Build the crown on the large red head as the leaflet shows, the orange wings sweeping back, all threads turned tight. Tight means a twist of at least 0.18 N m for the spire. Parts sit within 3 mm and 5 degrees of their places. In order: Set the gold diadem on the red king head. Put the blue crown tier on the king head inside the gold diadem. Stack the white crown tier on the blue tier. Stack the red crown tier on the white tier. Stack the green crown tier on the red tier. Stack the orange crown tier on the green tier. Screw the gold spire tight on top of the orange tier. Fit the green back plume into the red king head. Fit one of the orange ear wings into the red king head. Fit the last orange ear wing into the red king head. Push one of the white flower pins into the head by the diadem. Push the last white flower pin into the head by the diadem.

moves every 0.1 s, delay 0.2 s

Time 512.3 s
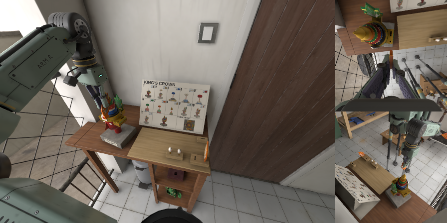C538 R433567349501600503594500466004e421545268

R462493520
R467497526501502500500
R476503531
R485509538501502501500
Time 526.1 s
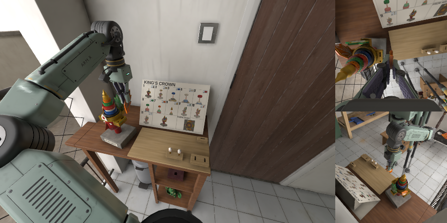C538 R452572364501600504592500461004e427548283

hold
R500501500
R496503502
R491506504
R484510507500501499500e498504499
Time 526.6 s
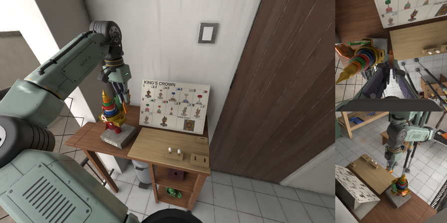C538 R452572364501600504592500461004e426548283

R480514508
R481516507501501500500
R486517505
R493514503
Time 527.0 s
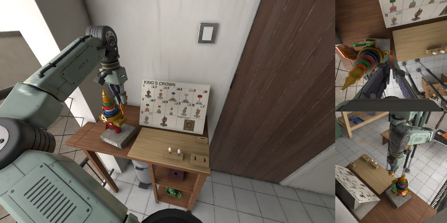C538 R445576367502600504592499460004e425551284

R498511501
R500506500
hold
hold
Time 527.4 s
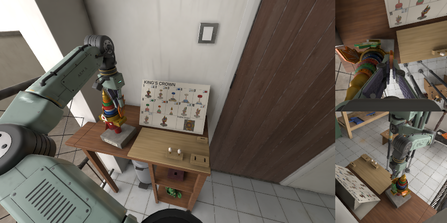C538 R442582368502600505591500460004e424554283

R501502500
R501505500499501500500
R500507500
R500507500
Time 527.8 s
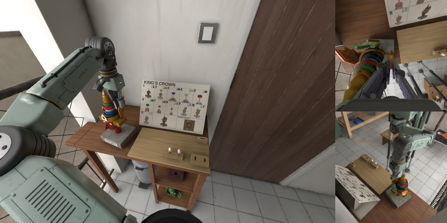C538 R442583368502600504591500459004e424555283

hold
R500502500
hold
R500500500
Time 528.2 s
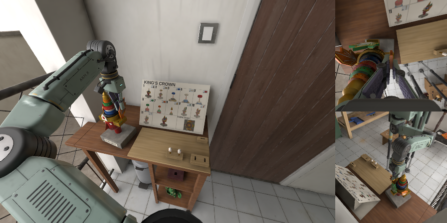C538 R442585368502600504591500459004e423556283

R500500500
R500504500
R500509500
R500511500e498503497
R500509500500500500510
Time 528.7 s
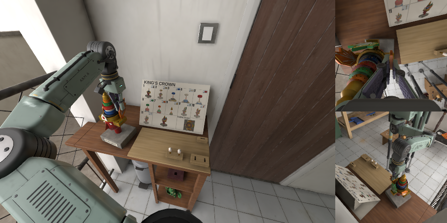C538 R442587368502600504591500459004e423557283

R500505500
hold
hold
hold
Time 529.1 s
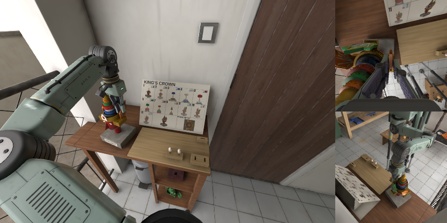C538 R442589368502600504591500459016e422557282

hold
R500493500
R500486500
R500477500
R501472499
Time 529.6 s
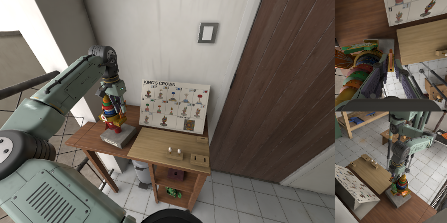C538 R442587368502600504591500459016e423556283

R505473498e507484501
R510477495500499500500
R518486490500498500500
R526495485499497500503
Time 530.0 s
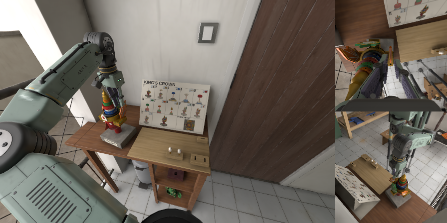C538 R444577368502600504591500459016e426550284

R535505480499496501500e496498491
R541512477499496500508e496498490
R544517475499496500500
R543520476499496500508
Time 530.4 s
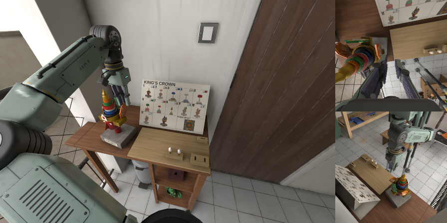C538 R456576361500600503593501463020e424549280

R545522476499496499500e498503498
R543523476499496499500e499501499
R543525476499496499500e500501502
R543527477499497500500e502501506
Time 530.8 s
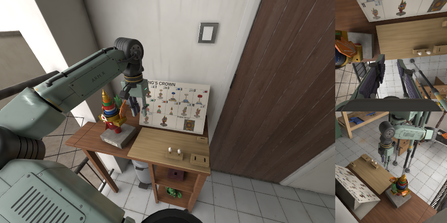C538 R474584351500600503595501469030e423549279

R541529478498497500500e503502509
R539530479498496499500e504502511
R535533481499496499500e504504512
R530535484499496499500e504506513
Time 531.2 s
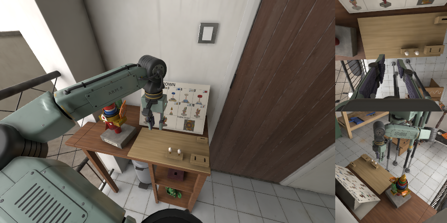C538 R491596341499600501596501474030e425550282

R521535489e503508511
R511530494
R505523497
R501514500
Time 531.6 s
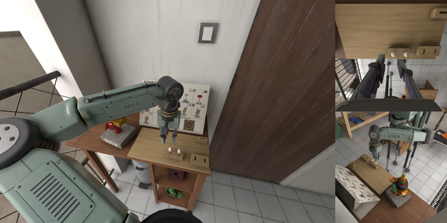C538 R502610335500600500598500478030e426553286

R500507500
R500502500
hold
hold
